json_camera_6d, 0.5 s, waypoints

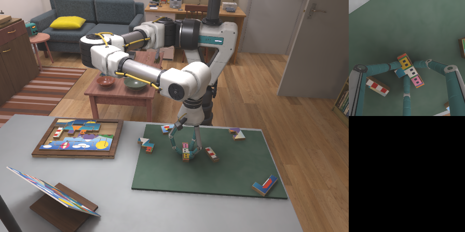R 46 129 846, -4 82 57, -49 -52 70, 30, tips 0 -21 199, 19 12 199, -18 10 199. Base. Camera 615, 4 -82 -58
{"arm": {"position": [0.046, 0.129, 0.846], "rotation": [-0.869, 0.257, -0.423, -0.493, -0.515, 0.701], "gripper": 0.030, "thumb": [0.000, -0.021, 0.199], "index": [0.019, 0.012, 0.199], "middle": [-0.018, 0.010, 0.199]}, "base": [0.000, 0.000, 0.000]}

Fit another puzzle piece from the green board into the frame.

{"arm": {"position": [0.046, 0.116, 0.837], "rotation": [-0.869, 0.256, -0.423, -0.493, -0.516, 0.701], "gripper": 0.013, "thumb": [0.000, -0.018, 0.198], "index": [0.015, 0.009, 0.199], "middle": [-0.015, 0.009, 0.199]}, "base": [0.000, 0.000, 0.000]}
